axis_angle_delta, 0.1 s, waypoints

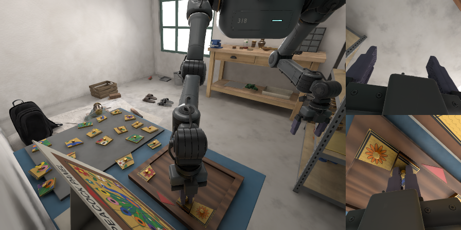R 597 -250 42, -1 0 -100, 30 -95 0, 11. L 200 276 53, 0 0 -100, 0 -100 0, 94. Base. Camera 901 -246 496, -86 -12 -49, -14 99 0

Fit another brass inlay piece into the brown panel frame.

right position: 0.4 0.0 -0.7; rotation: 0.23 -0.58 -0.78 0.9; gripper: 2.9
left position: 0.0 0.0 0.0
base: 0.0 0.1 0.0
